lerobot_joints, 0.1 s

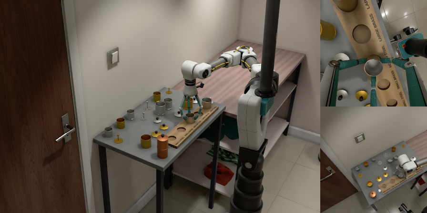R joints 87 59 -86 136 89 -92 -48, 429 -196 49, -5 0 -100, -57 82 3, 45, tips 0 -28 199, 24 15 199, -26 15 199. Torso joints 319. Base. Camera -366 1523 1223, 43 -75 -51, -87 -50 0
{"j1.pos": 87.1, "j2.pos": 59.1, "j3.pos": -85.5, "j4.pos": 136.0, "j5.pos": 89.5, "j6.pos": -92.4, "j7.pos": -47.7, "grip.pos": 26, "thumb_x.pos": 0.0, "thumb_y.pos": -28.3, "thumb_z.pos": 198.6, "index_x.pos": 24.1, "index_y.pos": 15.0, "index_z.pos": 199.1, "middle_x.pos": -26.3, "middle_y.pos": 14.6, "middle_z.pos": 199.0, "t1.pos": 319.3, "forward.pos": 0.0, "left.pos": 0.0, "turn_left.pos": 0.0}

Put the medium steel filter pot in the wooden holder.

{"j1.pos": 86.6, "j2.pos": 60.1, "j3.pos": -85.8, "j4.pos": 138.2, "j5.pos": 86.8, "j6.pos": -91.6, "j7.pos": -46.7, "grip.pos": 17, "thumb_x.pos": 0.0, "thumb_y.pos": -12.2, "thumb_z.pos": 194.6, "index_x.pos": 3.0, "index_y.pos": 1.4, "index_z.pos": 192.1, "middle_x.pos": -3.3, "middle_y.pos": 0.5, "middle_z.pos": 191.0, "t1.pos": 319.3, "forward.pos": 0.1, "left.pos": 0.2, "turn_left.pos": 0.0}
